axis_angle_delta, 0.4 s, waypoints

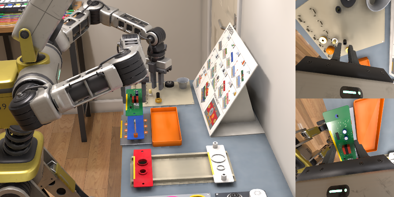R 349 81 119, 0 0 -100, 100 -6 0, 57. L 451 298 54, 0 0 -100, 77 -64 0, 21. Base. Camera 306 -1413 912, 5 88 -47, 100 -8 -5

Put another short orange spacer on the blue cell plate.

right position: 0.0 0.0 -0.9; rotation: 0.98 0.17 0.11 0.3; gripper: 5.0
left position: -0.1 -0.1 0.0; rotation: 0.50 -0.42 -0.76 0.1
base: 0.0 0.0 0.0
